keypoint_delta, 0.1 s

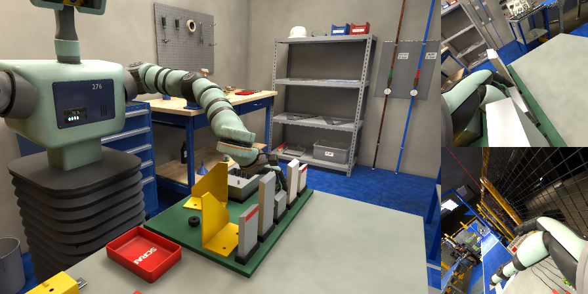R -287 -122 460, 100 7 2, 2 2 -100, 81, tips 13 -10 103, 18 89 104, 3 90 105. L 149 330 613, 29 94 -17, -55 2 -83, 47, tips 13 2 104, 13 -80 105, 5 -36 63. Base. Camera 401, 0 30 95, 100 0 0

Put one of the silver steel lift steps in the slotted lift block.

R500500500 L500500500503500504498500495t500495500i500506500m500500500 B500500500
